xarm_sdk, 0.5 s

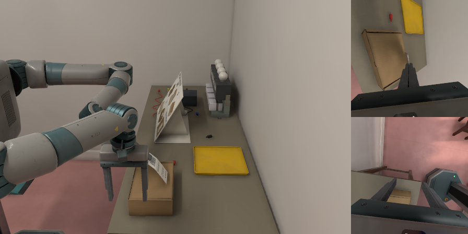R 607 -246 211, 0 0 -100, -100 0 0, 90. L 639 -3 188, 73 0 -68, 68 0 73, 0. Base. Camera 766 -967 817, -2 90 -43, 100 2 0
right.set_servo_cartesian([606.7, -245.6, 211.0, -180.0, -0.1, -89.7])
right.set_gripper_position(600)
left.set_servo_cartesian([639.3, -2.5, 188.4, 133.0, 0.1, 90.2])
left.set_gripper_position(1)
base.move(0.0, 0.0, 0.0)

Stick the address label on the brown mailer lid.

right.set_servo_cartesian([606.4, -245.8, 211.1, -180.0, -0.1, -89.7])
left.set_servo_cartesian([616.1, -2.0, 139.4, 133.0, 0.2, 90.1])
base.move(0.0, 0.1, 0.0)
